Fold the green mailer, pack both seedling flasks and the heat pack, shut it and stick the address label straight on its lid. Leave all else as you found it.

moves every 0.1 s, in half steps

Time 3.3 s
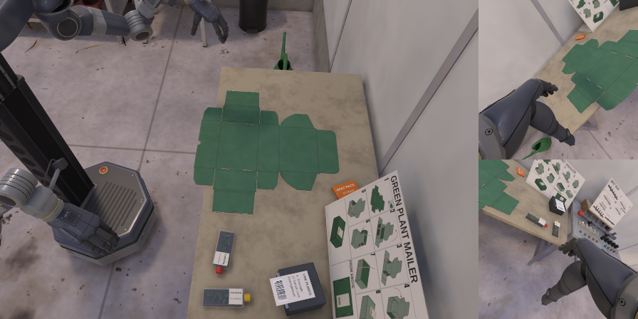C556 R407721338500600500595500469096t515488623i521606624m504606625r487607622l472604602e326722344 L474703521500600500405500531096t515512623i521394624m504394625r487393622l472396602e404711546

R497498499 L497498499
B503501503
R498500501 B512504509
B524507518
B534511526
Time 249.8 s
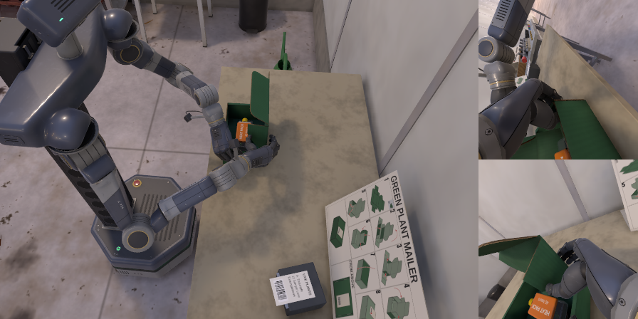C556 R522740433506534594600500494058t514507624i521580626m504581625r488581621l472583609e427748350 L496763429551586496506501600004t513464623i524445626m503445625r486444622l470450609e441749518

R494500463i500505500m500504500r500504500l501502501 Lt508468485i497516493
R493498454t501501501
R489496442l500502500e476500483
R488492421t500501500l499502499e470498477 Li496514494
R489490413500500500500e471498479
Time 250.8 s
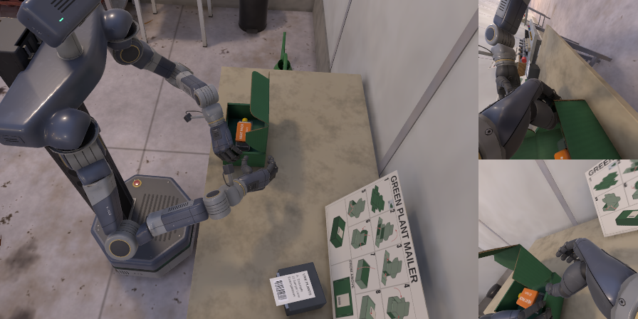C556 R518739410506534594600500494062t515508624i521585626m504585625r488585621l473588609e418749344 L496763429551586497506501600003t513464623i522445625m503445625r486444622l469450609e441749518

R500498500
L500500500500500500500
hold
hold
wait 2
L498498501
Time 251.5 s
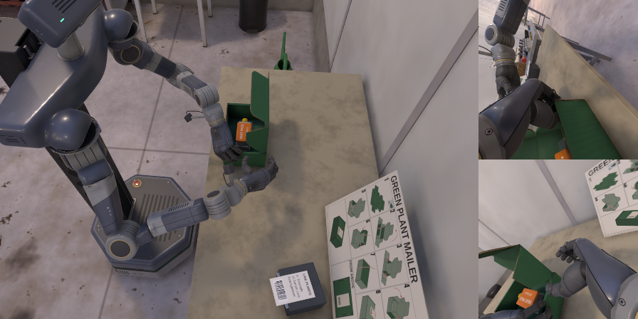C556 R519738410506534594600500494062t515508624i521585626m504585625r488585621l473588609e418749344 L496763429551586497506500600004t513464623i522445626m503445626r486444622l470450609e442749518

hold
Lt507469485r501504499l501501499
hold
Lt505475490i498514494m502510495r501503499l500501500
Lt502490497i499505498m501504498r500501499
Lt500501500i500499500m500499500r500499500l500499500
Lt500502500i501498500m499498500r500498500l499498500
Lt500503500i501497500m499497500r500497500l500496500
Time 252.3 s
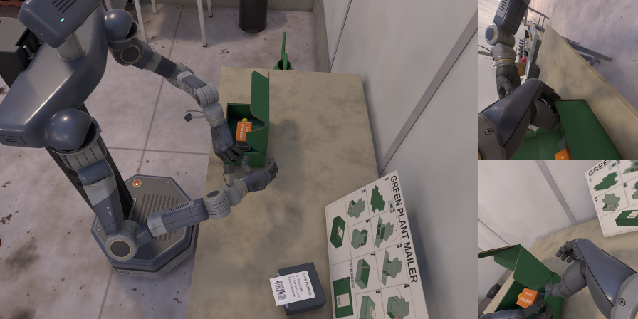C556 R519738410506534594600500494062t515508624i521585626m504585625r488585621l473588609e418749344 L496762429551586497506500600008t513466624i522443626m503443626r486443622l469449609e442749518

Lt500503500i500496500m499496500r500496500l500495500
Lt501509500i500490500m500489500r500492499l502483500
Lt502506500m501491499r501491500l502488500
Li499495499m502495499l503489500
Li499499500r501497500l502495500
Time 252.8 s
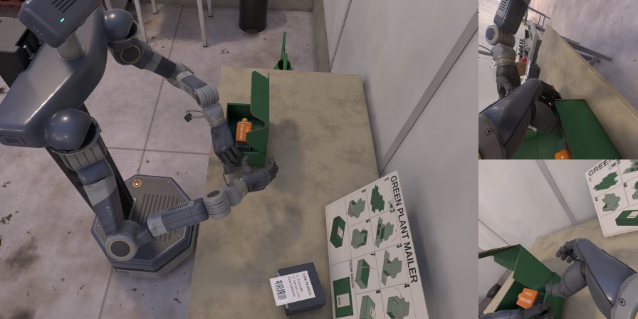C556 R519738410506534594600500494062t515508624i521585626m504585625r488585621l473588609e418749344 L496762429551586497506500600026t514473624i522433625m503433625r487433622l471433609e442749518

R494500499t500504500i500497500m500497500r500496500l500497500 L496498501t501502501i499498500m501498500r500497500l501495500
R478498489t500512500i500489500m500488500r500488500l500489500 L487480502501500502500r500498500
R456496474t500512500i500488500m500488500l500489500 L476458507t500503500i500496500m500497500r500497500l500496500
R445494465t500504500i500499500m500499500r500496500l500495500 L465436512499500503500t500511500i500489500m500489500r500490500l500489500
R443496466t501514498i500493499m500497499r500497500l500497500 L460424520496496505500t500503500i500498500m500498500r500498500l500498500
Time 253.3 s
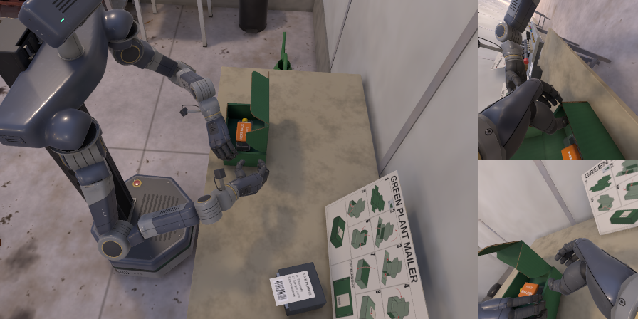C556 R511738405506534594600500493041t515519624i521575626m504575625r488575621l473577609e410752346 L492754431550587497506501600037t515479624i521427626m504427625r487427622l472424609e444747519

R444496468t500503500i500497500m500498500r500498500 L476432550487488513500t500508500i500493500m500492500r500492500l501493500
R445496470499498498500t501508499i500493499m500495499r500497500l500497500e455512509 L494450584478480525500t500513500i500487500m500487500r500486500l501487499
R456498492487488487500t500497501i500499500m500498500l500499500 L507468599471474532500t500514500i500486500m500486500l500486499
R468498517471478476500t500504500i500497500l500499500 L513480600469472536500
R476500529463470470500t499496501i500501501 L517488600468470539500
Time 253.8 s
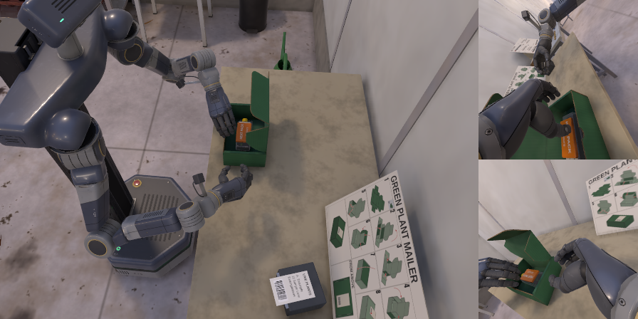C556 R499738401503543590599490502031t515525624i521570625m504572625r488572621l473574610e401754347 L489742450531594485485520597068t515494625i521412626m504411625r487411622l472408608e434750525

R476502533461468468500i500501500 L517490600467470540500e449512513
R476500533463470467500 L514490599465470538500e455508512
R475500534462470465500t500499500i500501500 L514490599467470537500t500504500i500496500m500496500r500496500l500497499
R473500535462470465500 L521492595468470539500
R476502536462470465500 L530494591468470539500
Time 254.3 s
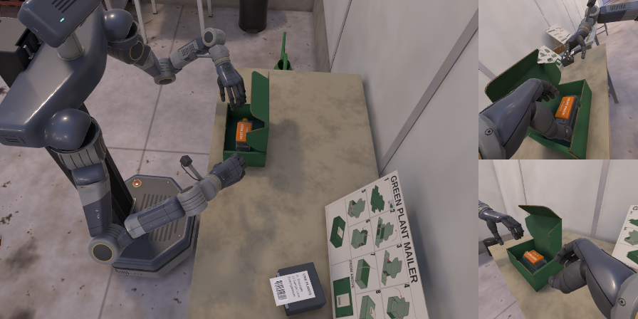C556 R492739409498573568587468537034t515522625i521571625m504572625r488572621l473574609e407749341 L493739476504591460449537578076t515499625i521408626m504408625r487407622l472406608e423752528

R483502553463470467500e543472478 L536496589467470537500
R488502571463470467500e561466480 L536496589467470537500
R489502580462470465500e574464488 L534496588467472537500
R489502583462470465500e582462500 L534498586467472537500t500497500i500502500m500503500r500503500l500503501
R490502582465470466500e586458509 L543498577467470537500t500495500i500504500m500505500r500504500l501504502
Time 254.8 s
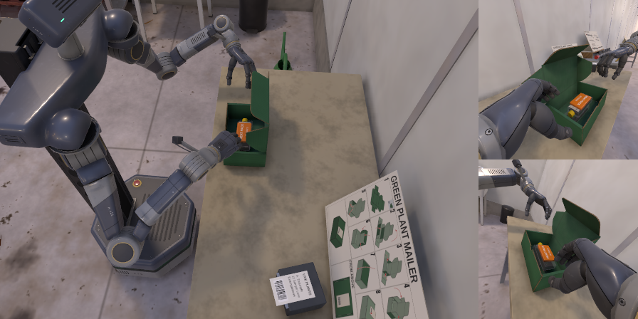C556 R490741426509592538559465572034t515523625i521571626m504572625r488572621l473574609e424740337 L503738499489572432419533548076t515499624i521408626m504408625r487407622l472406608e424749533

R489504580465470466500 L552498566469470536500m500505500r500504500
R489504583463470467500 L567500549469470536500t500496500i500504500m500504500r500504500l500503501
R490504584463472467500 L580500535467470537500t500497500i500501500m500501500
R494508594466474468500 L585502529467470537500t501487500i500506500m500504500e542470512
R494510605470474470500 L585502525470472535500t500498500i500501500m500501500
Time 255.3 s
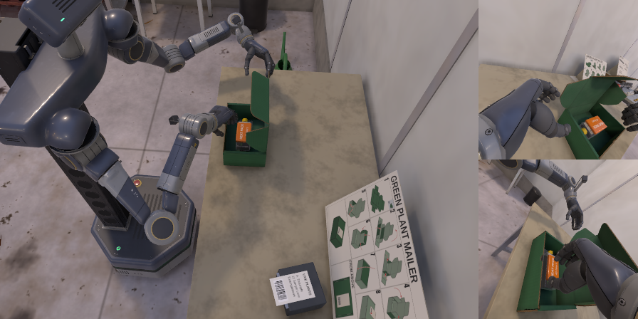C556 R489743449531595510527481594034t515523625i521571626m504572625r488572621l473574609e451727348 L523737512490543410402510516062t515490625i521414626m504414625r487413622l473413610e433742537

R496508612472476473500e584448605 L583500509480480524500t500502500l500497499
R499510612473478475500e571446614 L583496487
R501512611478482479500 L582494475t500503500m500499500
R504516606487488485500 L580494475
R511528584495494493500 L550496481
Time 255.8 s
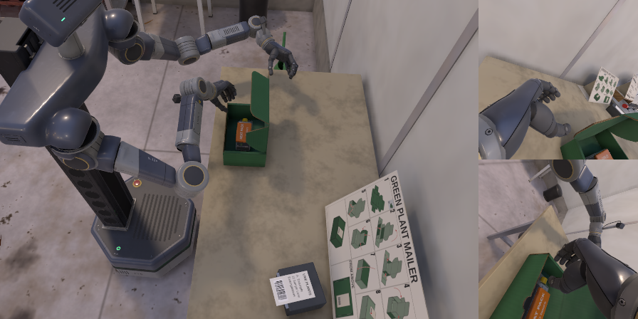C556 R491746480550587497507500600034t515523625i521571626m504572625r488572621l473574609e467715379 L546736510493533406400500507064t515492625i521414626m504414625r487413622l473411609e450730535

R519538560 L517498489
R525548529
R529556507e493518505
R530554494 L496498498
R526546492t500504500i500496500m500497501r500497500l500498500
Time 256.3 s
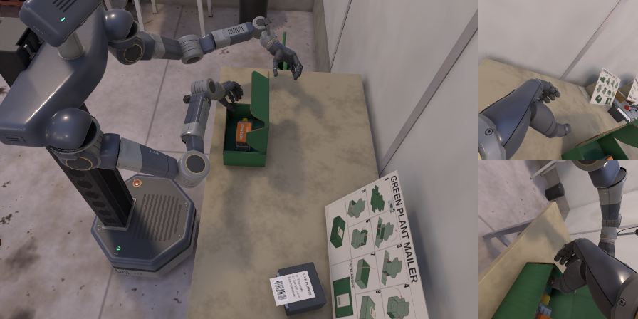C556 R498758488550587497506500600034t515523625i521571626m504572625r488572621l473574609e466719386 L548736509494534406400501507064t515492625i521414626m504414625r487413622l473411609e452729534

R515528494500500500500t500506500i500495500m500496501r500496500l500496500
Ri500494500m500495500r500496500l500496500
Rt500505500i500494500m500494500r500496500l500495500
R496498498t500505500i500494500m500494500r500496500l500495500
Ri500494500m500494500r500496500l500495500
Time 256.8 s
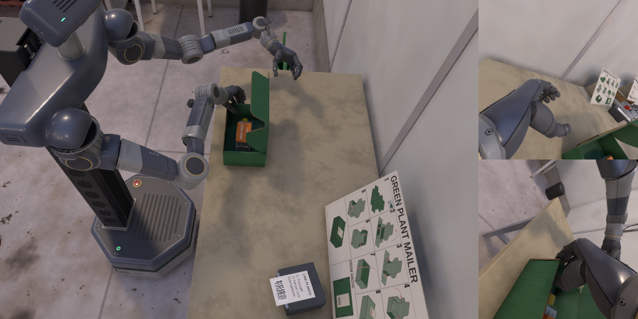C556 R500762488550587497506500600018t515530625i521563626m504564626r488565621l473568610e466720386 L548736509494534406400501507064t515492625i521414626m504414625r487413622l473411609e452729534

Rt500505500i500494500m500494500r500496500l500495500
Rt500505500i500494500m500494500r500496500l500494500
Rt500501500i500494500m500494500r500496500l500494500
Rt500499499i500494499m500494499r500496500l500494500
Rt500507498i500496499m500498499r500493500l500492500
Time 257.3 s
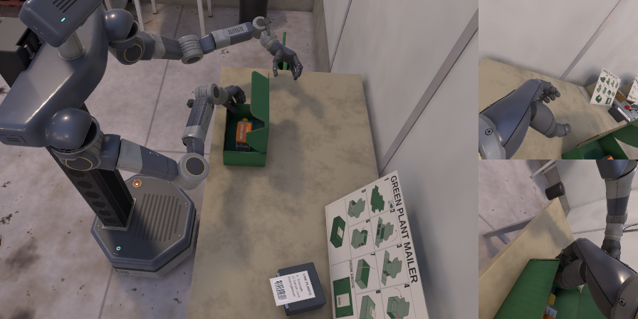C556 R500762488550587497506500600008t515532625i521555626m504555626r488559621l473558610e466720386 L548736509494534406400501507064t515492625i521414626m504414625r487413622l473411609e452729534

Rt502523492i499491496m500496497r500490500l500493500
Rt504535485i498485493m500493496
Rt505537481i498482491m501491495r501494498
Ri499481491r502491496
Rt505536482
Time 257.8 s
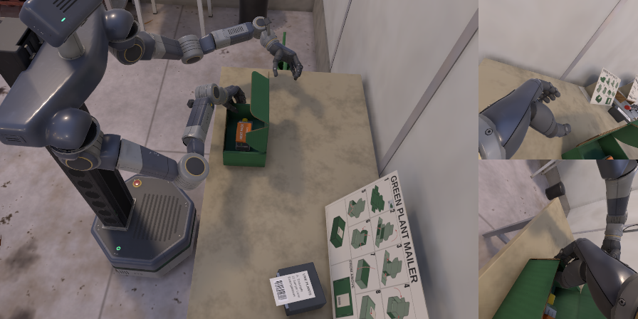C556 R500762488550586497506500600004t516535624i525553625m505555625r487555623l473552610e466720386 L548736509494534406400501507064t515492625i521414626m504414625r487413622l473411609e452729534

Rr501492496
hold
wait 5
R497508499 L493502476500498500500
R497514499 L490506454
L489508445
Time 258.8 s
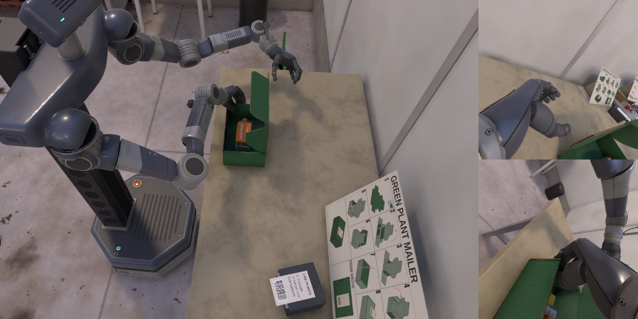C556 R500762488551586497506500600004t515535624i524553625m505554625r487554622l472552610e466720386 L547737503495534406400501506064t515492625i521414626m504414625r487413622l473411609e450733533

L488510450500498500500
Ri495481491m500493497 L470508474e468528500
L451502499
L441498502
Ri497482491l501499499 L440498490
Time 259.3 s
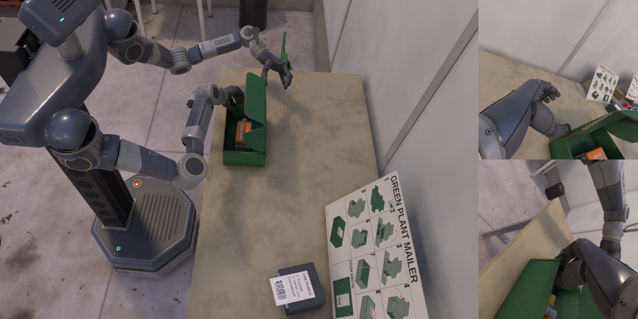C556 R500762488551586497506500600004t515535624i522553625m505554625r487554622l472552610e466720386 L536739498496534406400501504063t515492625i521414626m504414625r487413622l473411609e440742532

L445498477
L454500464
L460502452t501504500
L469502444t501498500i500503500m500504500r500504500l500502500
L481502440t501497500i500504500m500505500r500505500l500503500e484516484
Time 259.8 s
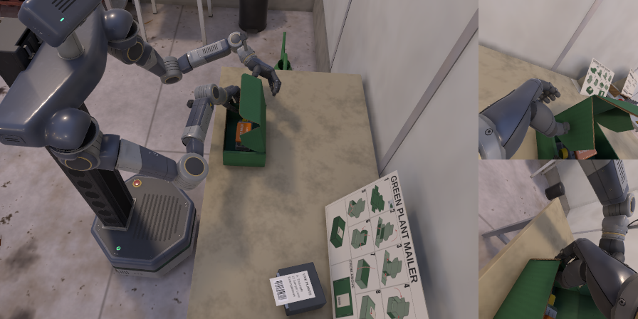C556 R500762488550586497506500600004t515535624i523553625m505554625r487554622l473551609e466720386 L526739488496534406400501505057t514487624i521415626m504416625r487415622l473414610e430750527

L489502442i500504500m500505500r500505500l499502500
L495502457t501499500i500504500m500504500r500504500l499499499
Rt506536482i497481491r502491496l502500500 L498500472t501498500i500501500m500501500l499501498
L498500479t502488499i500505500m500503500
R499512498 L496500481t501493500i500503500m500501500r500504500l499504498
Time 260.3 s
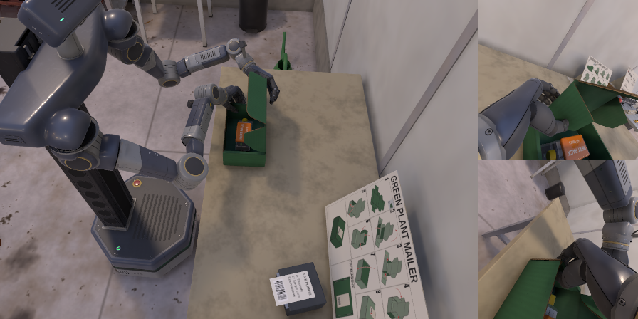C556 R500762488550586497506500600004t514535624i519553625m505554625r488554622l473552609e466720386 L525739479495534406400501505044t515480624i521421626m504421625r487420622l473419609e429752524

Ri500483492r501492496 L498500482t501494499i500504499m500503499r500506500l500505499
L500502486t500496499i500504499m500504499r500507500l500506500
Ri498482491 L502502489m500504500
Ri492480490m500494497 L502500489i500502500l500503500
L502500489t500497500i500502500m500502500r500502500l500502500
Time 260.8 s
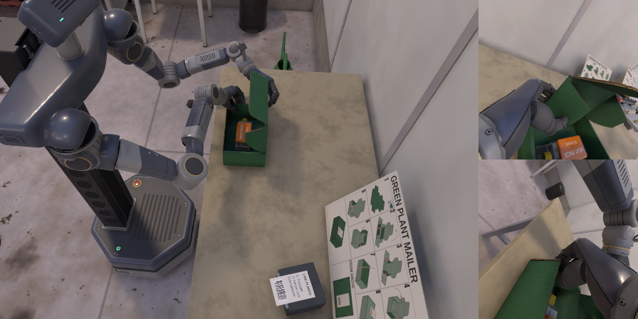C556 R499762488550586497506500600004t514535624i521553625m505554625r488554622l473551609e465720386 L525740476495534406400501505035t515476623i521426625m504425625r487428622l472426609e429753523

Rt508536482i498482491 L503500491l500502500
L503500491t501497500i500502500m500502500r500502500l500502500
L502500492t501497500i500502500m500502500r500502500l500502500
L503500493i500502500
L503500493t500497500i500502500m500502500r500502500l500502500
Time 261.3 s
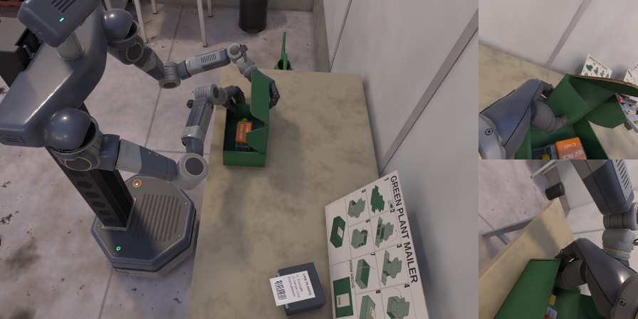C556 R500762488550586497506500600004t515535624i523553625m505554625r488554622l473551609e466720386 L526740474495534406400501505029t515472623i521429625m504428625r487431622l472429609e429753523

Li500502500m500502500
L502500496t500497500m500502500r500502500l500502500
L502500496i500502500r500502500l500502500
L502500496t500497500m500502500l500502500
L502500496t500496500i500502500m500502500r500502500l500502500
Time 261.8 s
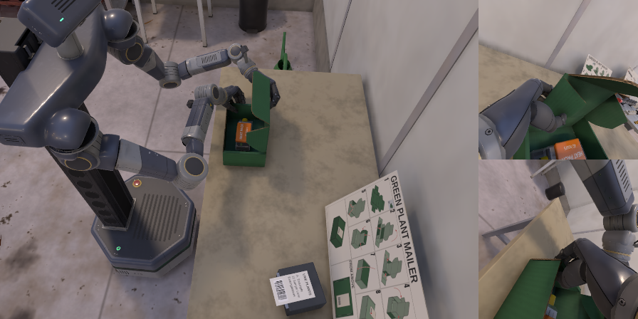C556 R500762488550586497506500600004t515535624i523553625m505554625r488554622l473552609e466720386 L527740473495534406400501505023t515470623i521432625m504431625r487434622l472432609e430753523

L502500496t501495499i500503500m500502500
Lt501494499i500504500m500503500r500502500l500502500
Rt508536482i497481491m500494498r501491495 Lt501493498i500504499r500502500l500502500
Lt500493498i500504499m500503499r500502500l500502500
Lt500495499m500502500
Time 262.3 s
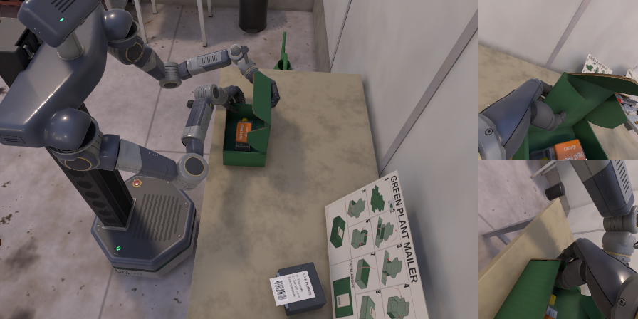C556 R499763488550586497506500600004t514535624i519553625m504554625r488554621l473552609e466720386 L527740473495534406400501505014t516464622i521436624m504435624r487436622l472435609e430753523

Rt509536482i501483492r501492496 Lt500499500i500501500m500499500r500500499l500499500
L497500502t500503501i500498501m500498501r500498500l500498500
Ri503484493m500494497l501499499 Lm500498500
L498498504i500499500
Ri500483492 L498498504
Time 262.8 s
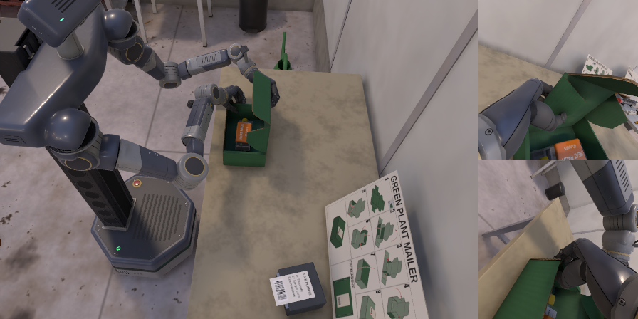C556 R500762488550586497506500600004t516535624i526553625m504554625r488554621l473551608e466720386 L527740473496534406400501505019t516468624i521434625m504433625r487434622l472433609e430753523

Ri495480490l500501500 L495500503t500502500i500498500m500498500r500498500l500497500
L495500506t500512500i500490500m500491500r500490500l500488500
L495500511t499515500i500489500r500490500
Rt509536482i499482491 L496500515t499515500i500493500m500494501r500492499
L496500515t500511500i500498500
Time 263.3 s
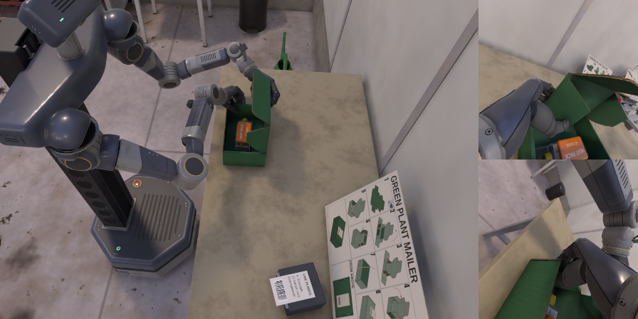C556 R499763488550586497506500600004t514535624i518553625m504555625r488554621l473552608e466720386 L525740476496534406400501505046t515485624i521423625m504424625r487424621l472421609e429753523

Ri501483492 L496500515i500501500r500499500
Ri502484493 L494498516t500508500i500496500m500495500r500496500l501495500
L495498521r500495500
L496498527
L495500532t500501500l500499500
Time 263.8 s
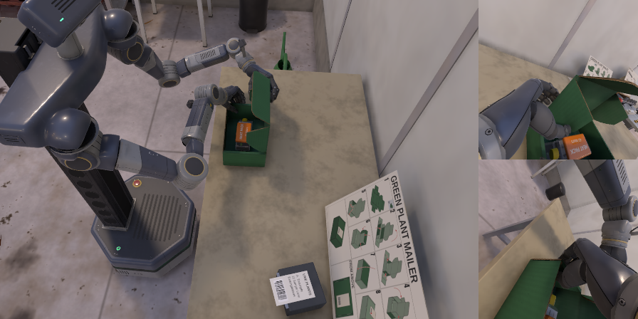C556 R499763488550586497506500600004t514535624i517554625m504555625r488554621l472552608e466720386 L524740482496534406400501505060t515494624i521419625m504419625r487418621l473417609e428753524

L494500538i500495500m500495500r500496500l500498500
L496498547t500498501e500488522
Rl499500500 L496496558l500498500
L498492579l500498500
L496490587t500499500l500498500
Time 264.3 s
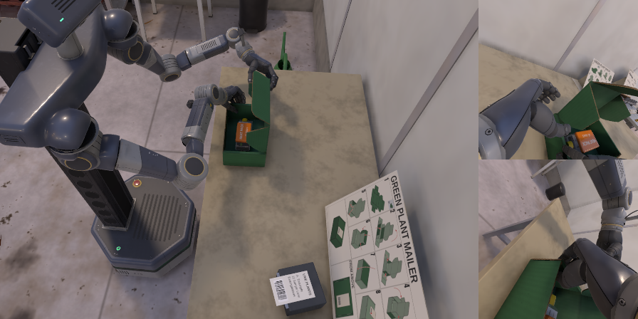C556 R499763488550586497506500600004t514535624i517554625m504555625r488554621l471552608e466720386 L524739499496534406400501505063t515493625i521415625m504415625r487415621l473413609e429749529

L497492560
hold
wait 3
Ri503482492m501493497
hold
L500500500
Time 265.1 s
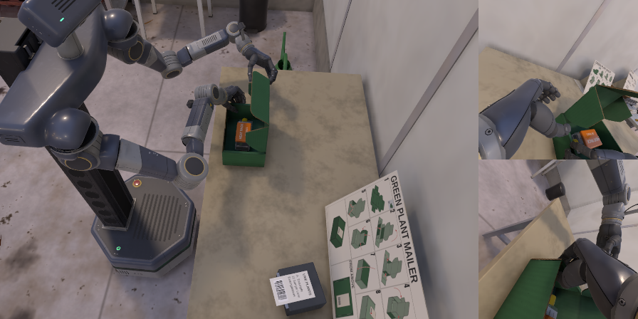C556 R499763488550586497506500600004t514536624i517554625m504555625r488554621l471552608e466720386 L524738504496534406400501505062t515492625i521415625m504415625r487415621l472412609e430747532

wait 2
L499500498
hold
R499500498500500500500
hold
Rl502499500
hold
R497498499500500500500
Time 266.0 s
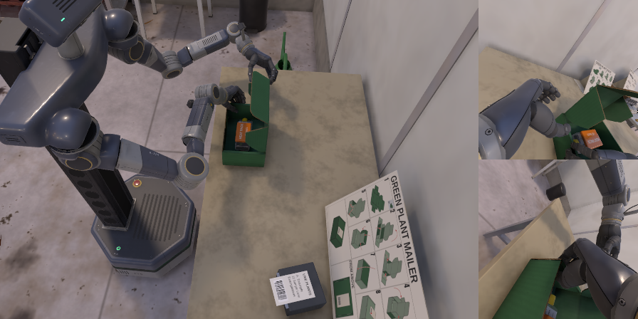C556 R500762488550586497505501600004t515536624i517554625m504555625r488554621l473552609e466720386 L524739504496534406400501505062t515492625i521415625m504415625r487415621l472412609e430747532

hold
Rt508536482i503481491l499500500
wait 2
Rt504519493i501490496m500496498r500496498
Rt499500500i499500500m500499500r500499500l501500500
Rt500498500i499501500m500501500r500501500l501502500
Rt500498500i499502500m500503500r500503500l500503500
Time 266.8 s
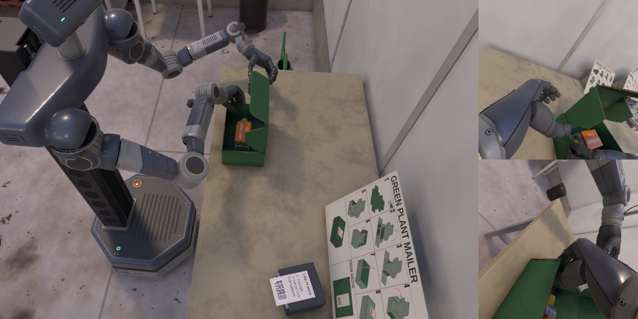C556 R499762488550587497505501600007t514533625i517556626m504556626r488555622l472552609e466720386 L524739504496534406400501505062t515492625i521415625m504415625r487415621l472412609e430747532

Rt501497500i499503500m500504500r500504500l500504500
Rt501494500i500509500m500508500r500508500l500510500
Rt501492500i500511500m500508500r500509500l500513501
Rt500495500i502508500m500507500r500508500
Rt500499500l500507500
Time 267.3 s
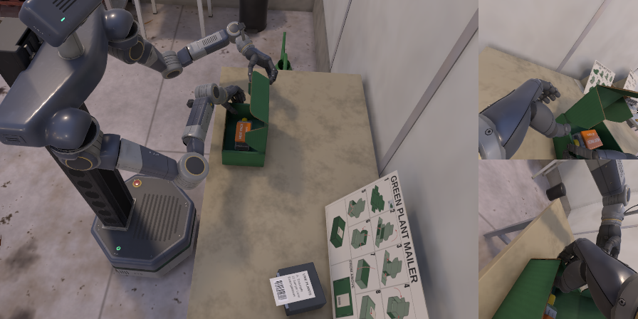C556 R499762488550587497505501600026t515526624i518567625m504566626r488566621l472566609e466720386 L524739504496534406400501505062t515492625i521415625m504415625r487415621l472412609e430747532

Ri503501500
hold
hold
R491488497502502499500t500493500i501507500m500507500r500507500l500508500
R479468495
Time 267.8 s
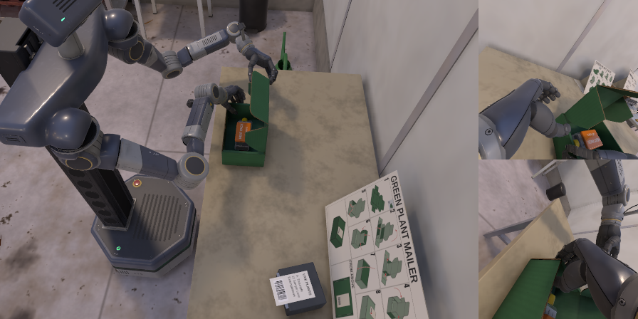C556 R499762488550586497506500600029t515525625i521569625m504569626r488570622l472571609e466720386 L524739504496534406400501505062t515492625i521415625m504415625r487415621l472412609e430747532

R467444494t500494500m500506500r500506500
R456428492501500502500t500489500i500510500m500511500r500511500l501510500
R457434469503502505500t500482500i500518500m500517500r500515500l500517499
R466458429505506511500t500476500i500524500m500523499r500517500l500520495e498498436
R474476402508510516500t500479499i500520499m500521499r500518500l500516494e486510408
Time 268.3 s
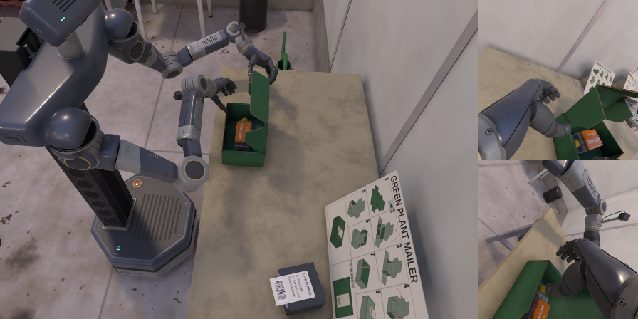C556 R489747480547588498508498600075t515502625i521593626m504591626r488590622l472594607e467717379 L524739505496534406400501505062t515492625i521415625m504415625r487415621l472412609e430747532

R474484392508510516500e474518402
R477486392511512519500t500495499i500504499r500509500e462524402
R482488396511514524500
R491494402516518530500
R500500403521522539500
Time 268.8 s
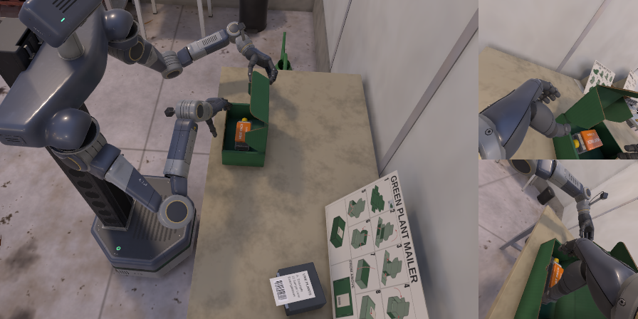C556 R484744453529596505522489597096t515490624i521604625m504604625r488604622l472603603e455725353 L524739504496534406400501505062t515492625i521415625m504415625r487415621l472412609e430747532

R505504405525526544500
R506506406524526546500
R506508406524526546500e420534453 L482480498513502501500t500502500i500498500m500498500r500497500l500498500
R506508406526526545500e421530462 L453448496536504502500
R513508416526526545500 L432426496553504503500
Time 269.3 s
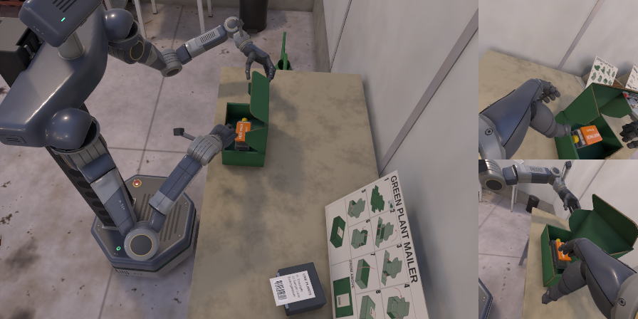C556 R484746428491596526551481584096t515490624i521604625m504604625r488605622l472603603e432736338 L520734504494545411400499506065t515493625i521413625m504413625r487412621l472410609e428745535

R524512433525526544500 L425422496557504502500
R535514445525526544500 L448422487556506503500
R540516449526526545500 L489424469555506506500
R540518449524526546500 L524424454557506505500
R537518448523526545500 L547422444556506503500e604360521
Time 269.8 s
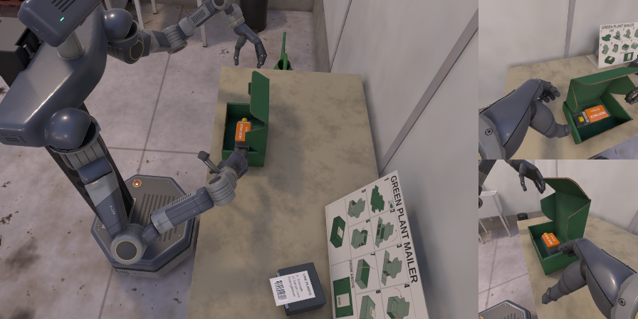C556 R492749413464576554576490565096t515490624i521604625m504604625r488604622l472603603e425741338 L512715500489584447401492508066t515494625i521413625m504413625r487412621l472410609e438724548

R537516451524526542500 L555422438553506503500e609350493
R540516456524526542500 L556422437554506502500
R557520473523524540500 L551434429552504501500
R580524501523522537500e555484520 L539456415544504501500
R587524525520520533500e568480529 L527482404539504500500
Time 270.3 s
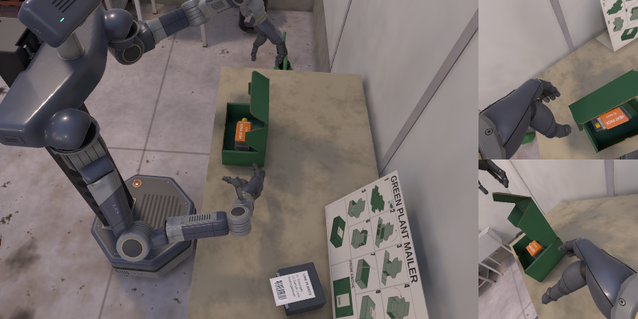C556 R507753406455544578588510546096t515490624i521604625m504604625r488604622l472603603e431740341 L525698483484598492401485507066t515494625i521413625m504413625r487412621l472410609e465688537

R577524542514518527500e561486536 L517498397536504500500
R550522555508512516500e545494537 L511510398530502501500
R520520569505506507500 L509520407522502500500
R499516573 L509532424514502500500
R489510566 L508544441
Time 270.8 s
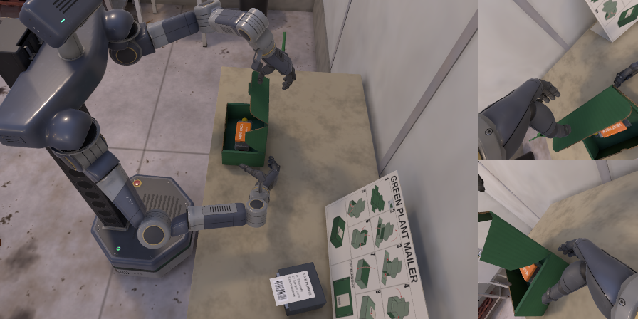C556 R519758421457531585590519539096t515490624i521604625m504604625r488604622l472603603e441740350 L530702458484597518402482506066t515494625i521413625m504413625r487412621l472410609e477679513

R488504547 L508538463502500499500e510510472
R493502522 L504520485e503506491
Le500504500
R497498499
L496498501
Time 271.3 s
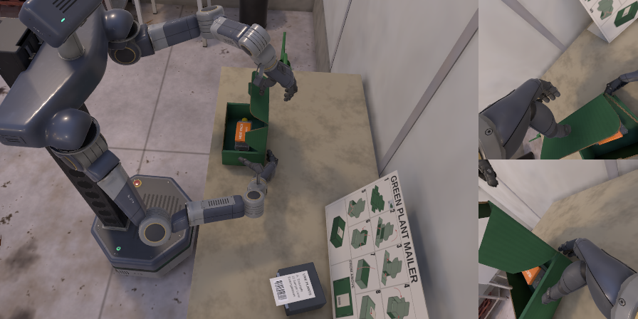C556 R518759427457531585590519539096t515490624i521604625m504604625r488604622l472603603e440741352 L531708453484597519402483505066t515494625i521413625m504413625r487412621l472410609e478680510

R494498499 L490506500
R488498496500502500500 L476522497499502498500
R486498497 L462530497499504496500
R492498498499502498500 L450526501500502493500
L446522503499500491500
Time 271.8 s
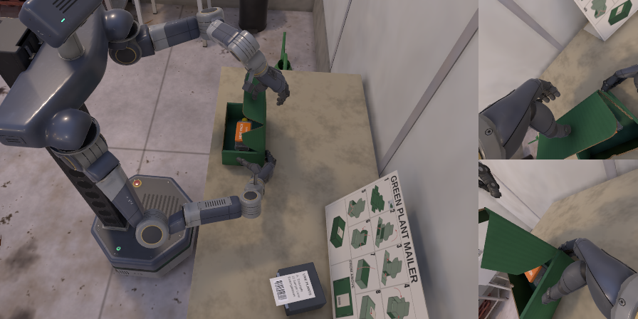C556 R516759427458532585591519537096t515490624i521604625m504605625r488604622l472603603e438742351 L524713452488597518401486507066t514494625i521413625m504413625r487412621l472410609e477685514

R498500501 L446522506498500489500t501500500e490518528
L447522504498500487500e489514530
L447526504500500483500
L449532503500500476500
L453536503499500470500t501501500
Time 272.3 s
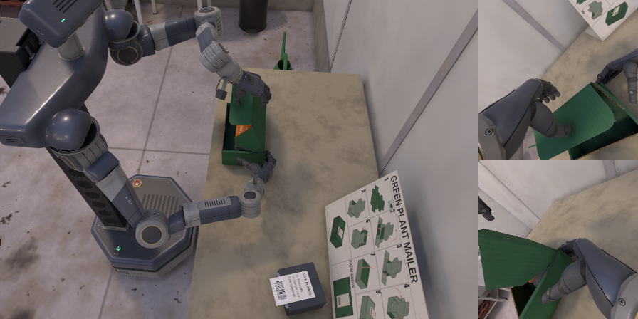C556 R516759427458532585591519537096t515490624i521604625m504605625r488604622l472603603e438742351 L511720453503598517400502507065t515493624i521413625m504413625r487412621l472410609e474690522

L462542502499500477500
L475548502499500491500e492524510
L489554502501500512500e496522505
L500558500503500537500e502522496
L502548499503500539500i500503501
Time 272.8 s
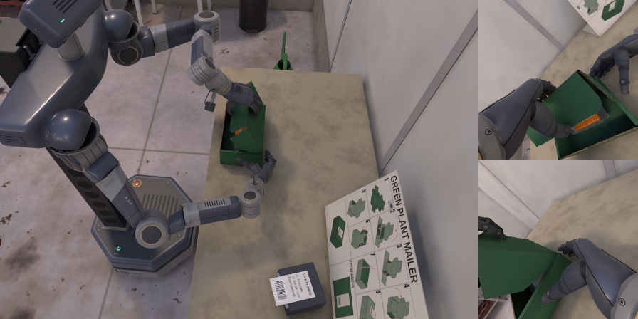C556 R516760427458532585591519537096t515490624i521604625m504605625r488604622l472603603e438743351 L506732454502598517400501507069t515494624i521410625m504411625r487412621l472410609e473696524

L500524500500500522500t501499500m500501500r500503500l500502500
L496510501t501493500i500505500r500505500l500504500
Lt501491500i500508500m500503500r500501500
Li500507500r500501500
hold
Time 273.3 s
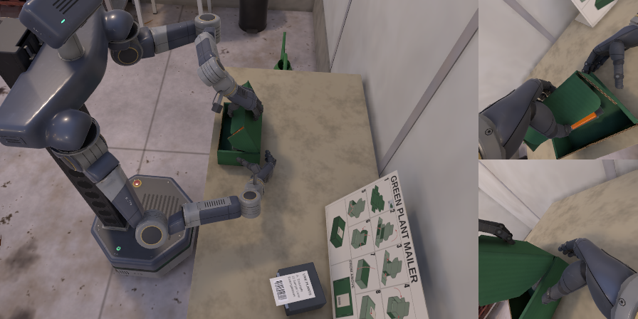C556 R516759427459532585591519537096t515490624i521604625m504605625r488604622l472603603e438743351 L506735454494598517401493507068t515493624i521410625m504410625r487414621l472414609e473698523

hold
R498498501 Lt500494500
Lr501501500
Lt500496500i500505501
Lt500497500i500504500m500501500
Lt500498500i501503500r500501500
R496498501 L496504501501502504500t500499500
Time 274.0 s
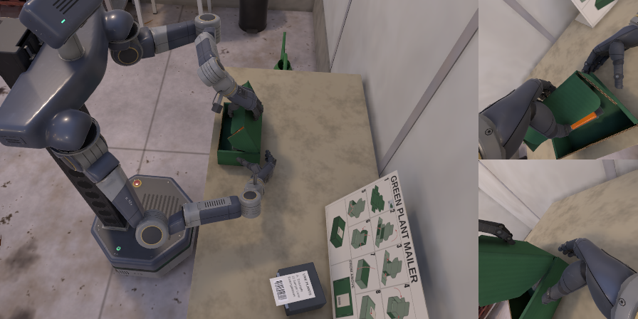C556 R516759427458532585591519537096t515490624i521604625m504605625r488604622l472603603e438743351 L506735454494598517401493507068t515493624i521410625m504410625r488414621l472414609e473698523

R482498502e488500493 L494504502502502513500t500499500m500501500
R471498503500502500500 L492506503502502521500t499499500i500503501
R477498501 L481516504502502506500t499497500i500504501r500500501
L473522504500502486500t500492501i500506501m500502501
L479518502500500486500t501491500i500507500r500501500
